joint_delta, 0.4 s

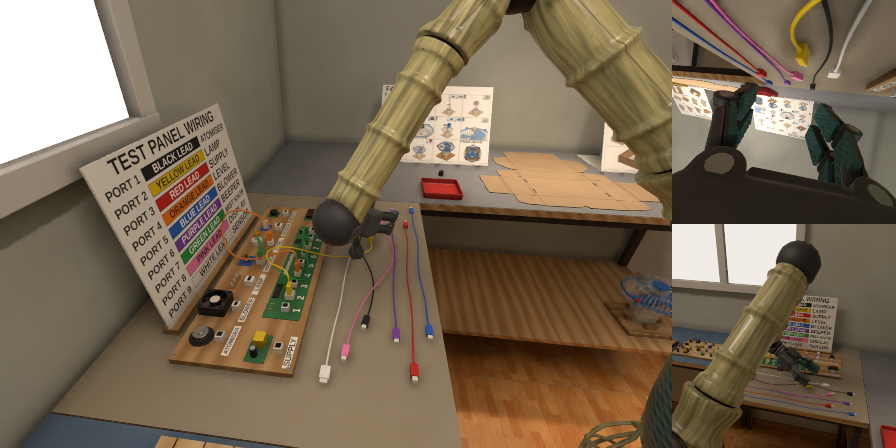R joints 137 18 16 112 -76 -97 -12, 626 -405 67, -27 -88 -40, 93 -34 12, 70. Torso joints 458. Camera 600 305 462, 15 -85 -51, -98 -17 0

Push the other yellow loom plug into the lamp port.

R493459470489516516416500
